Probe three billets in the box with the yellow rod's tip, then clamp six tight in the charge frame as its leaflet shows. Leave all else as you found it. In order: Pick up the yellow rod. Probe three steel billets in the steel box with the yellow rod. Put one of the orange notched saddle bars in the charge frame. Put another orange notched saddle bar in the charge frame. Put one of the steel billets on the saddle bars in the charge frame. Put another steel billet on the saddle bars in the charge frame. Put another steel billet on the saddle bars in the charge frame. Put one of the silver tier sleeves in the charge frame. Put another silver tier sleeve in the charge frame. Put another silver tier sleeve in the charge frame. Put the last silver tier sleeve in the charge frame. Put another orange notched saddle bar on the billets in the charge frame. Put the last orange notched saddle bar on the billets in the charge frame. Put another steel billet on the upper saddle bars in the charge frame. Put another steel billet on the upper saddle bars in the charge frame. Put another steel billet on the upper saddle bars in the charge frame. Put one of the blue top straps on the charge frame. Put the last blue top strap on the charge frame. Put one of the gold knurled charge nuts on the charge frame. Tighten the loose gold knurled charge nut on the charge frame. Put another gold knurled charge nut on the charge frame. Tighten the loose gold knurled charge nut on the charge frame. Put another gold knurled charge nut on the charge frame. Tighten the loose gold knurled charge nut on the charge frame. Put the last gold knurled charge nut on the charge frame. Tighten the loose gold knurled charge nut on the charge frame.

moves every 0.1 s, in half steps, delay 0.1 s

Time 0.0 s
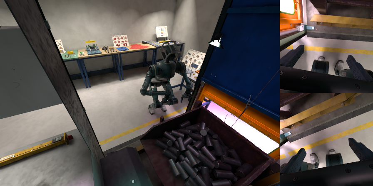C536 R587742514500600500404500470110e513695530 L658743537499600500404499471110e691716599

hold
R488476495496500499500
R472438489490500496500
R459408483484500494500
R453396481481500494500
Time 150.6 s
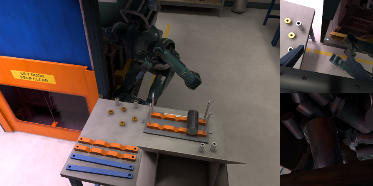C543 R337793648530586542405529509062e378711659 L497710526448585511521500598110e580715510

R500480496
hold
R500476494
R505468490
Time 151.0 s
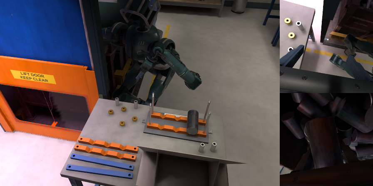C543 R337793648530586542405529509062e378711660 L497710526448585511521500598110e580715510

R511458485500502502500
R520444475
R528432468498504504500
R539418458496506506500
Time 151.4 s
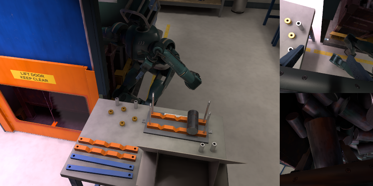C543 R340788645529586541404528510062e379709663 L497710526448585511521500598110e580715510

R547406453494508508500e511466545
R551402445491508509500e513470543
R556402441491508511500e514476539
R558404437489510511500e514480533
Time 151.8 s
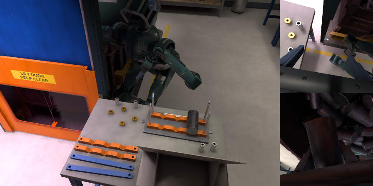C543 R350773636525590535403521514062e381703673 L497710526448585511521500598110e580715510

R560404436487512513500e511484525
R562406434487512515500e509490521
R564410434487512517500e505486510
R564414434487512517500e502482502
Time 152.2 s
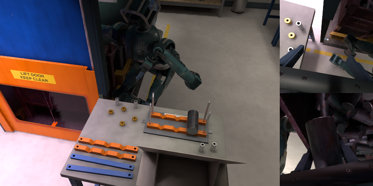C543 R365756623516596524403510523062e384700680 L497710526448585511521500598110e580714510

R566414432487512519500e498480494
R566416430487512521500e495474484
R569418428487510521500e492468473
R570422430487510523500e490462463
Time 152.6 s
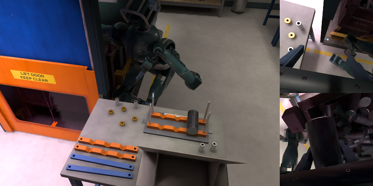C543 R377745611504599515405499531062e384697679 L497710526448585511521500598110e580715510

R570422430487512523500e489458453
R572424428487510523500e490450439
R572428428488508525500e492442427
R574430428488508527500e501430416
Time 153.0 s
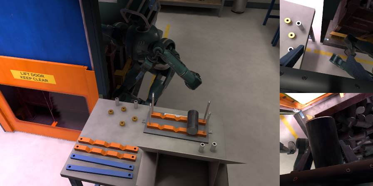C543 R393733596485599506410484540062e381686665 L497710526448585511521500598110e580715510

R574430430488510527500e509426410
R574432430490508525500e520424401
R574434430492506528500e533422394
R574436430492506528500e547422391
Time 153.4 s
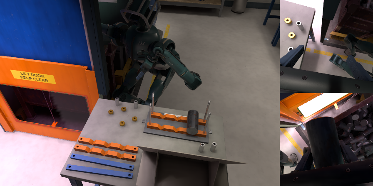C543 R408723582465594502418469547062e385672644 L497710526448585511521500598110e580715510

R574440432492506528500e558426395
R570444438492506526500e576420410
R561450448495504524500e578428431
R544456461495502518500e563450452
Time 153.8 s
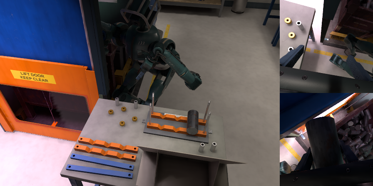C543 R422715571448586501428456553062e399657624 L497710526448585511521500598110e580715510

R532462466495500512500e550462471
R518470469e533474488
Re514486499
R499498476494490500500
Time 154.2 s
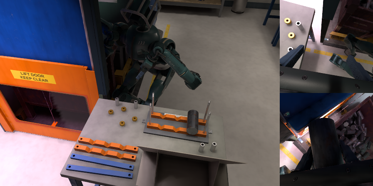C543 R426712569444583503433452556062e406652620 L497710526448585511521500598110e580715510

R503484476
Re504498498
Re506496498
Re504496500
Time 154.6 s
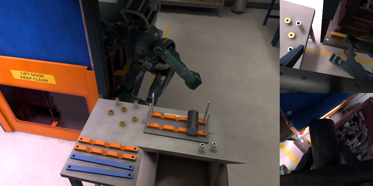C543 R426713569444583502431452555062e405653620 L497710526448585511521500598110e580715510

R501480476494494502500e504496502
Re504496502 B499501500
Re504496502 B495505500
R501482478e502496502 B489512499
Re502496502 B481520498
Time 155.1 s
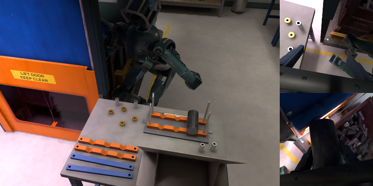C543 R427713569444583502432452556062e408653620 L499710526448585511521500598110e583715510

Re504494502 B475527498
B471530497
B471530496
B474527496
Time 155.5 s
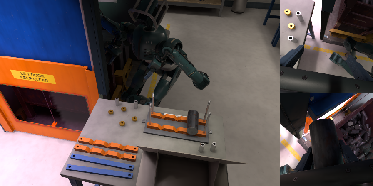C543 R443713568444583499430453554062e425653622 L514710527448585512521500598110e599715511

B479522498
B487513499
B496505500
B501503507
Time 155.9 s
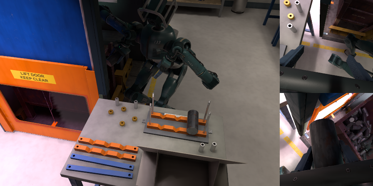C543 R454713570444583499431453555062e434653624 L525710529448585512522500598110e608715511

B504508519
B505515533
B506521545
B507526556
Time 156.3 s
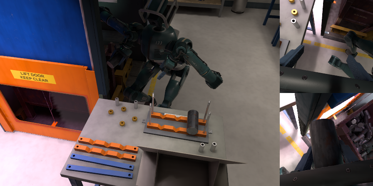C543 R458713563444583497428454551062e435653616 L531710525448585509517500599110e615715512

B508530565
B509534572
B510535576
B510536577
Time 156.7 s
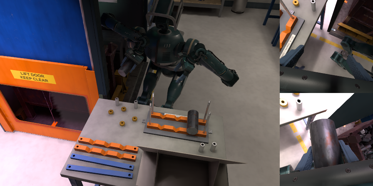C543 R482713536446583485419454535062e452653579 L562710515447585498496500600110e650715522

B510535577
B509534574
B508532569
B508528562
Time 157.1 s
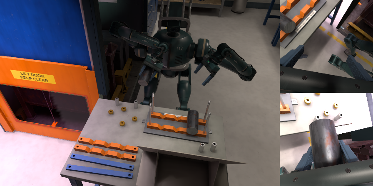C543 R514713514451583473413454516062e473653550 L595710511449585486473500596110e680715537

R504482504500500502500 B507524552
B506519541
B504513528
B502506516
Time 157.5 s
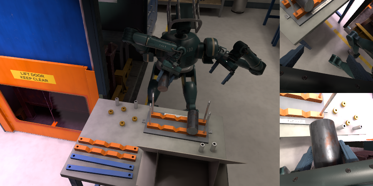C543 R536713504455583466412453503062e489653535 L618710513451585479460500592110e695715549

hold
hold
hold
hold
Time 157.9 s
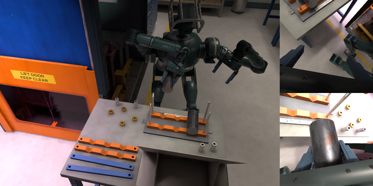C543 R538713503456583466412453502062e490653534 L620710514452585478458500591110e696715550

hold
R502486494498500500500
R499488482496502500500
R494492468494504500500
R493496455492504498500
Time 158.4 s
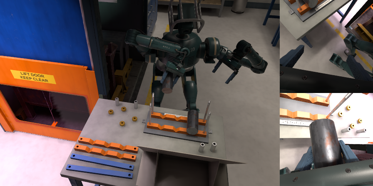C543 R538714500456583465411454503062e489654533 L620710514452585478458500591110e696715550

R492500439488504495500
R489502425486504495500
R487502417484506495500e495520486
R485504413484506493500e497522484
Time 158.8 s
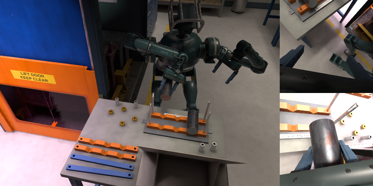C543 R535718485458581460410458509062e488660529 L620710513452585478458500591110e696715550

R485504413482506493500e499520484
R487502417482506495500e503520484
R492504431486504495500e507518486
R495508448490502497500e509516487
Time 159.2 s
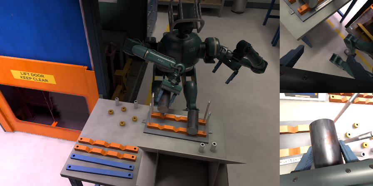C543 R531723466460579453409464518062e488666525 L620710513452585478458500591110e696715550

R498514464e509514489
R500516472e509514489
R501512480496498500500e507512490
R503504486e506506494
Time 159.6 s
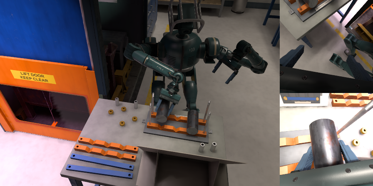C543 R529731457460578452408465519062e489671522 L620710513452585478458500591110e696715550

R504492496e506498498
Re504494500
R506474504e504492502
Re504490504
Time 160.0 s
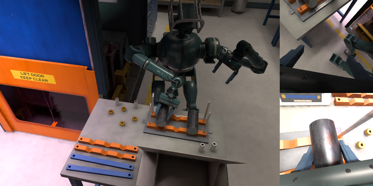C543 R529734456461578451408466519062e489672521 L620710513452585478458500591110e696715550

hold
R506476504e504492502
R506486506e504496500
R506498506500500500500e506498498
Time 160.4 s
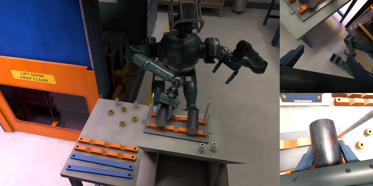C543 R529735456461578451408466519062e489672521 L620710513452585478458500591110e696715550

R506504506e506502496
R504502506e506502496
R504500506e504504496
R500514500498500500510e506502496
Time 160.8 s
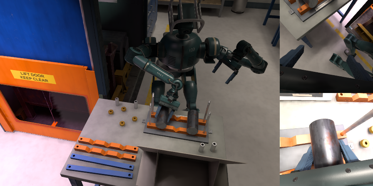C543 R530740456461579452408466519062e490675519 L620710513452585478458500591110e696715550

R502506500498500500508
hold
hold
hold
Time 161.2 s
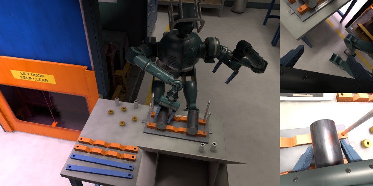C543 R530741456461578451408466520070e490674519 L620710514452585478458500591110e696714551

hold
hold
hold
hold
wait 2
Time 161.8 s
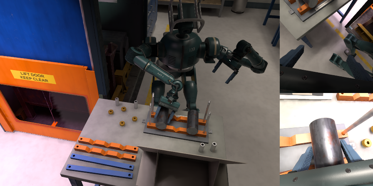C543 R530741456461578451408466519070e490674519 L620710514452585478458500591110e696715550

R498500502
hold
R498500500
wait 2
R515462519
R530422536500500500540
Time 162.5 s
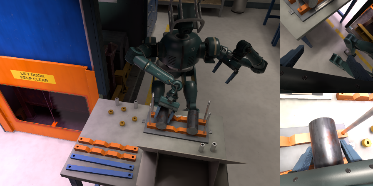C543 R530741457461578452408466519070e490673520 L620710514452585478458500591110e696715550

R526388532
R513378515e504446530
R504368508502504498500e506446534
R501368516502508496500e506450534
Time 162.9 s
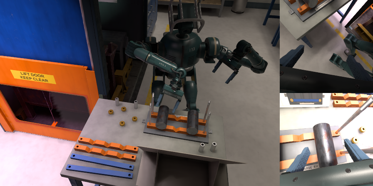C543 R534717462461578452408466519098e491662526 L620710514452585478458500591110e696715550

R493386546505520486500e494456536
R489406577507536476500e481462541
R488442605510548469500e468472540
R489476620512556465500e456484539
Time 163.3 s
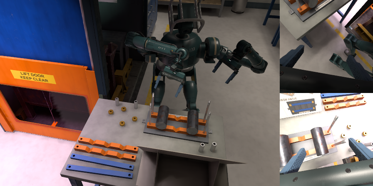C543 R533695474463585462409477535110e487654534 L620710514452585478458500591110e696715550

R488498626514560463500e443492541
R488510626514560463500e437500542
R491530622514556463500e429510544
R493552610512552467500e429522540
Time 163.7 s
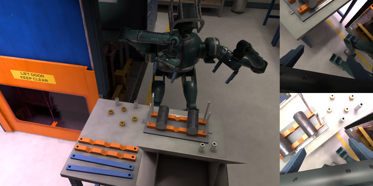C543 R530695501477596483428495569110e474653544 L620710514452585478458500591110e696715550

R495570576509536477500e447528523
R498576540507520488500e466528504
R501552514504508494500e484518495
R502522504e496506498
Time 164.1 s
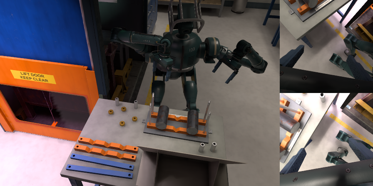C543 R529707514488599491444500583110e466658546 L620710514452585478458500591110e696715550

R500504502
hold
B499499499
B496498492
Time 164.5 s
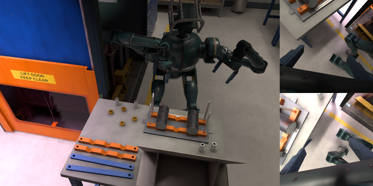C543 R529710514489599492444500583110e466658546 L620710514452585478458500591110e696715550

B491495479
B484491463
B477488450
B472486440
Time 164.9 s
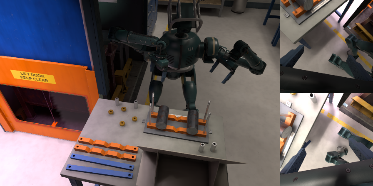C543 R521710523488599493451500587110e458658563 L611710515450585482465500594110e688715545

B469485432
B467484427
B466484426
B467484429
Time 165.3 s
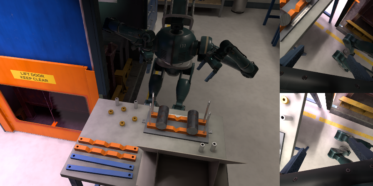C543 R500710548487599496470500595110e447658602 L587710522447585492485500599110e668715535

B471486436
B475488445
B481490457
B487493472
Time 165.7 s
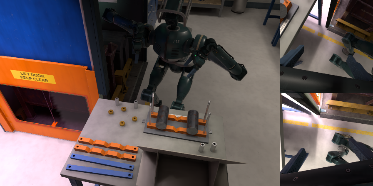C543 R487710574486599498487501599110e445658633 L568710533447585502503500600110e651715531

B494497486
B501498492
B506494486
B511488472
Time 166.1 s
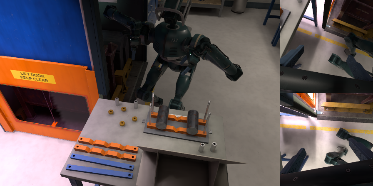C543 R485710580486599498492500600110e444658639 L563710535447585504508500600110e646715529

B514482458
B517478447
B520474437
B522471430
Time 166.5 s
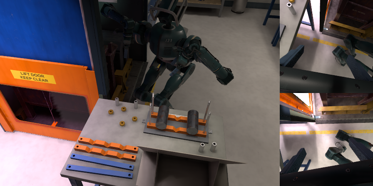C543 R468710589486599500505500600110e435658655 L540710534448585511521500598110e618715516

B524468426
B525467423
B525467422
B524468424
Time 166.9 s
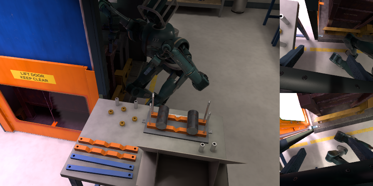C543 R443710609487599503527500596110e425658682 L502710540452585522542500591110e573715505

B522471430
B520473436
B518477444
B515481454
